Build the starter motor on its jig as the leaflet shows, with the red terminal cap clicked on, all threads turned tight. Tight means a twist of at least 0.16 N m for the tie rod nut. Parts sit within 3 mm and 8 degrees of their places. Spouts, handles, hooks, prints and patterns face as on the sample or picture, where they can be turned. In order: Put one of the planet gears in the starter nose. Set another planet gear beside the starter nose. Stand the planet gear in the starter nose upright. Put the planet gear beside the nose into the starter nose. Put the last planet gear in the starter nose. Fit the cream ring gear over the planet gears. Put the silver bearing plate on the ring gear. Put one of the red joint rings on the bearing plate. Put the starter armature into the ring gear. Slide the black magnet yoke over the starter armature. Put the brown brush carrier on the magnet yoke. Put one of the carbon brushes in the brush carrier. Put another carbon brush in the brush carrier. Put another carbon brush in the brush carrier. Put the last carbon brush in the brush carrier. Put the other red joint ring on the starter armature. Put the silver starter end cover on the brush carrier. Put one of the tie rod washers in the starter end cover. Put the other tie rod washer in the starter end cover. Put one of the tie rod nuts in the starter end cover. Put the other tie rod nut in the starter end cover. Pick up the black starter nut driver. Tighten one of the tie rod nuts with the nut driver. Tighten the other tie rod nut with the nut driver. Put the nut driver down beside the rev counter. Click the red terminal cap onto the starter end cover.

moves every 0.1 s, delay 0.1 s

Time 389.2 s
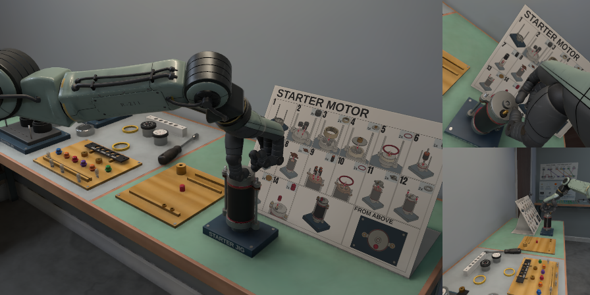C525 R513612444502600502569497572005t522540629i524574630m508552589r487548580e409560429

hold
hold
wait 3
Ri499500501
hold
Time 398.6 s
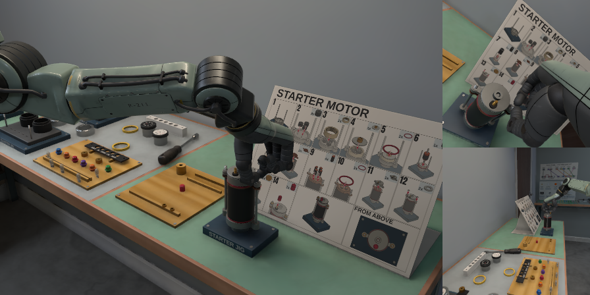C525 R517612440502600502569497572000t522545628i525567630m508552590r487548580e413557427

hold
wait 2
R500499500t500495505i498506507
Rt500481516i496524518
Rt500460520i495544518
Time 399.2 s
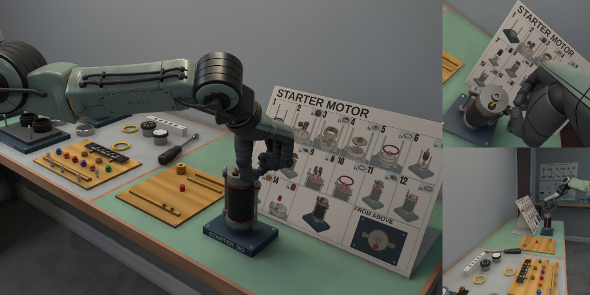C525 R517611440502600502569497572000t522544630i524569633m508552590r487548580e413557427

Rt496456514i496544509
Rt498466504i499527501
Rt499483499
Rt500490498i501506499
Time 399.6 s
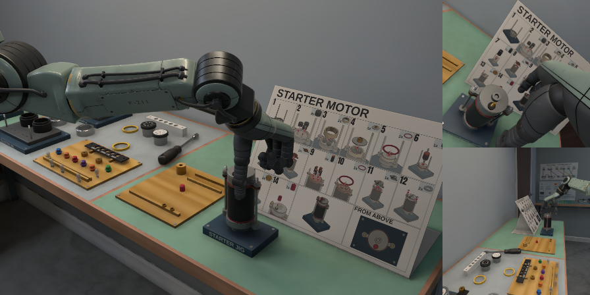C525 R517611440502600502569497572070t520497650i519619650m508552590r487548580e413557427

hold
hold
Rt500501500i500499500
R500500501499500499500t500505501i500495501
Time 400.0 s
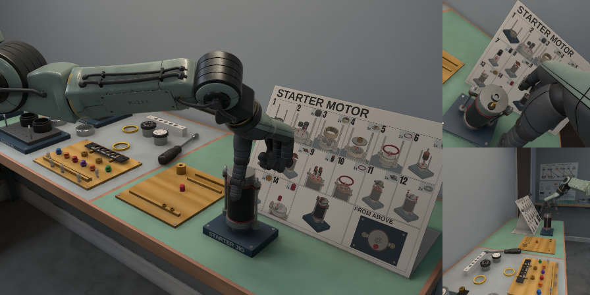C525 R517611440502600502569497572081t520487648i520622649m508552590r487548580e413557427

Rt500508501i500493500
R499500501499500499500t500510501i500494499
R498500501498500499500t500510500i500494498
R498500501498499498500t500511500i500493499
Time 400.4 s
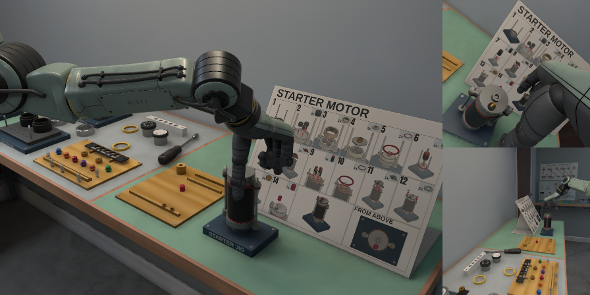C525 R517611440504600501569497572068t520496649i520613651m508552590r487548580e413557427

R499500501498499498500t500511500i500492500
R499500501t500511500i500490500
R499500502498500499500t500511500i500490500
Rt500510500i500489500
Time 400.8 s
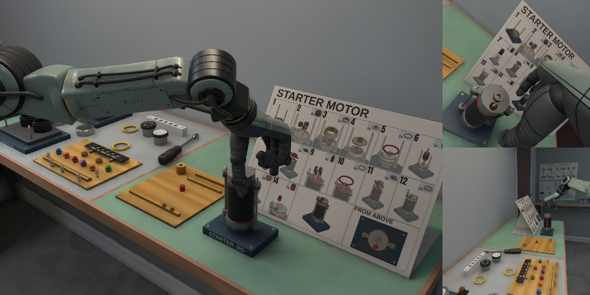C525 R516611440506600499568497573049t520510649i520602650m508552590r487548580e411559428

R499500501498499499500t500510500i500489500
R498500501498499499500t500509500i500489500
R498500501499500499500t500509500i500490500
R499500501499500498500t500510500i501490500
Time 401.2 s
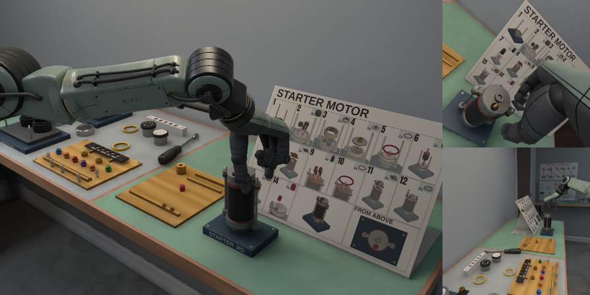C525 R516611441508600495568498574028t520523649i520587650m508552590r487548580e409560429

R500499501498499498500t500510500i501490501
R499500501498499499500t500509500i500496500
R499500501498500499500t500504500i500496500
R499500501498500499500t500500499i500497499
